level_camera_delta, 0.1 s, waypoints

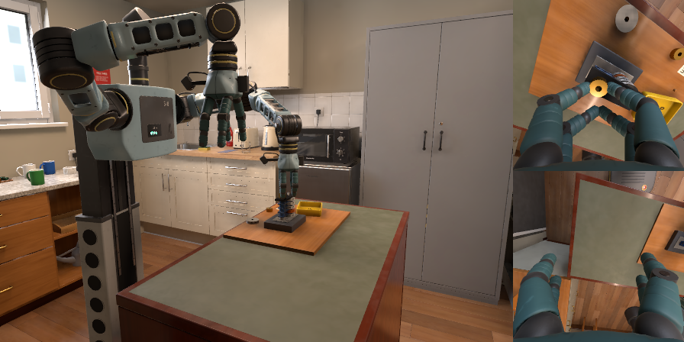R -67 54 701, 0 100 0, 27 0 96, 112, tips 19 -66 131, 19 66 131, -19 66 131, -19 -66 131. L 100 265 1068, 0 100 0, 1 0 100, 17, tips 19 16 130, 19 -16 130, -19 -5 126, -19 6 127. Base. Camera 1253, 0 18 98, 100 1 0

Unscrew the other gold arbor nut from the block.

R500500500500500500500 L499497498500515500501t500502500i500498500m500498500r500502500 B500501500
